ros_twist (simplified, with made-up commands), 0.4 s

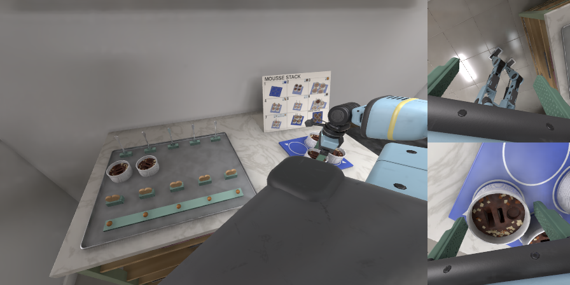R 212 -685 56, 0 -1 -100, 37 -93 1, 98. L 303 332 335, -1 0 -100, 49 -87 -1, 110. Base. Head -39 42. Camera 150 -54 536, 57 -47 -67, -64 -77 0

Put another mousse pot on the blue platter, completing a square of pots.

right_twist: {linear: {x: 0.066, y: 0.091, z: 0.109}, angular: {x: 0.00, y: 0.00, z: 0.02}}
right_gripper: {position: 0.098}
left_twist: {linear: {x: 0.000, y: 0.000, z: 0.000}, angular: {x: 0.00, y: 0.00, z: 0.00}}
left_gripper: {position: 0.110}
cmd_vel: {linear: {x: 0.000, y: 0.000}, angular: {z: 0.000}}
head: {pan: 0.00, tilt: 0.00}
